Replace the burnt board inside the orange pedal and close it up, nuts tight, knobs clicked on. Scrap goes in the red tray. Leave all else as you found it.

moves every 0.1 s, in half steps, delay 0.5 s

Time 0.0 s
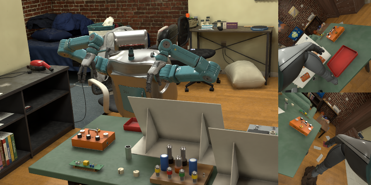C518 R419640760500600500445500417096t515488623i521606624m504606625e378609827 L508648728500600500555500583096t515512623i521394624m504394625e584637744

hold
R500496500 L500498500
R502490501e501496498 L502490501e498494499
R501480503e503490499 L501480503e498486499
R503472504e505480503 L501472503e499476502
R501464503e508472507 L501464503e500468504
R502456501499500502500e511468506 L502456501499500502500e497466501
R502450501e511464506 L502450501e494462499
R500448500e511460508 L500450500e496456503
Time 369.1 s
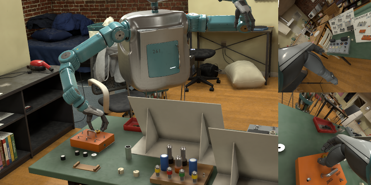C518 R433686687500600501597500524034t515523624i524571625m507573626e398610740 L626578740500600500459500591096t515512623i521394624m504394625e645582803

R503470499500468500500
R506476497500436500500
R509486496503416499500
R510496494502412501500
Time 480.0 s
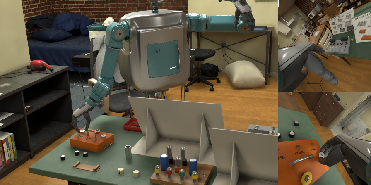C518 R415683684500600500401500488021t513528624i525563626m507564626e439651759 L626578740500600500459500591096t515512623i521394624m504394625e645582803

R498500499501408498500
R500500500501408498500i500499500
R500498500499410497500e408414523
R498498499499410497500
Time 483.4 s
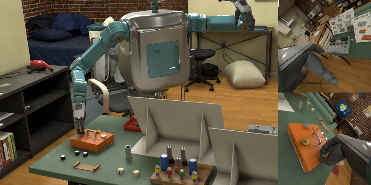C518 R415686684499600500492500400015t511531624i524561626m506561625e404628779 L626578740500600500459500591096t515512623i521394624m504394625e645582803

R502498501500548500500
R503498499500534500500t511515496
R504500500499516502500
Rt512513496i497491497m500496499
Rm500497499
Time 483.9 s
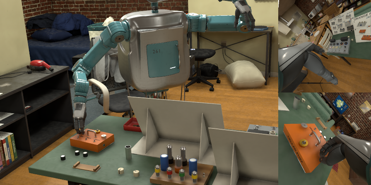C518 R415686684500600500475500403015t511531624i524561626m506561625e411635780 L626578740500600500459500591096t515512623i521394624m504394625e645582803

Rt510510498i498492498
R503498499501498498500t504504499i499497499m500499499
Rt500499500i501500500m500500499
Rt500499500i500501500m500501500
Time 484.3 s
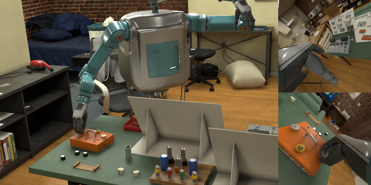C518 R414686685499600500456500410014t510532624i525561626m506559624e416639779 L626578740500600500459500591096t515512623i521394624m504394625e645582803

R503498499500502500500t501499500i500502500m500502500
R503492499t501498500i500502500m500502500
R503484499t501496500i500505500m500504500
R502470501t504492500i499507499m500508500
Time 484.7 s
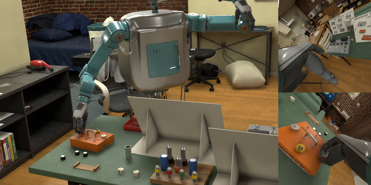C518 R415686685499600500457500410015t510531624i525562626m506560625e416639779 L626578740500600500459500591096t515512623i521394624m504394625e645582803

R498460499t504494500
R487458474t504497500
R475464445500498500500i500501500
R464478419
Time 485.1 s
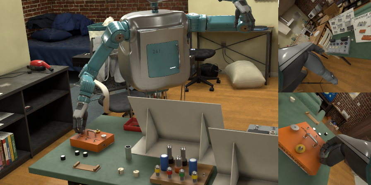C518 R415685685499600500456500410020t509529624i525564626m506563625e416639779 L626578740500600500459500591096t515512623i521394624m504394625e645582803

R458490406500498500500
R454496400500496500500
R454500400
R456502401499498502500
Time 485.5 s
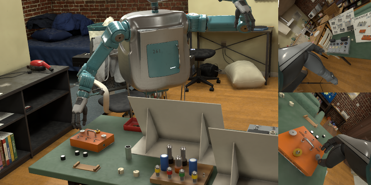C518 R413677681499600500456500410033t514522624i524571625m506571625e412637773 L626578740500600500459500591096t515512623i521394624m504394625e645582803

R457508404497498501500
R466526425497498501500
R477546451
R488554475
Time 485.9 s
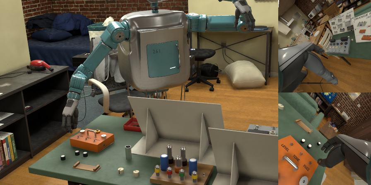C518 R406675664500600501458501409033t514523624i524571625m506571625e410634758 L626578740500600500459500591096t515512623i521394624m504394625e645582803

R498552492
R501536498
R502514501
hold
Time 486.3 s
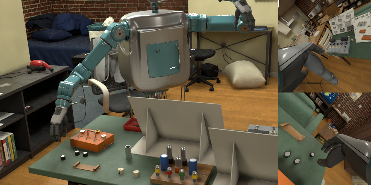C518 R396678643500600501459501409033t514523624i524571625m506571625e413628736 L626578740500600500459500591096t515512623i521394624m504394625e645582803

hold
hold
hold
hold
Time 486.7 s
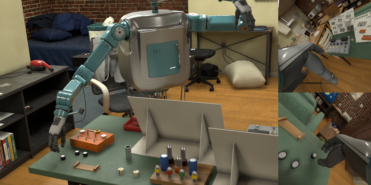C518 R395687641499600500460500409033t514523624i524571625m506571625e416629734 L626578740500600500459500591096t515512623i521394624m504394625e645582803

R509516496
R517530493t501505500i499498500m500498500
R515532494t501501500i500499500m500499500
R508530498t501504500i500498500m500498500
R503528499t500498500i501500500m500500501
R503524499i500501500
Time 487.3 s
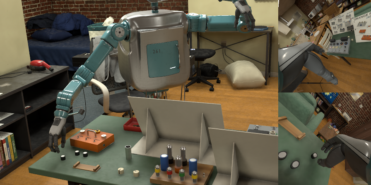C518 R395687641499600500460500409033t514523624i524571625m506571625e416630734 L626578740500600500459500591096t515512623i521394624m504394625e645582803

R503514499i500501500m500501500
hold
hold
hold
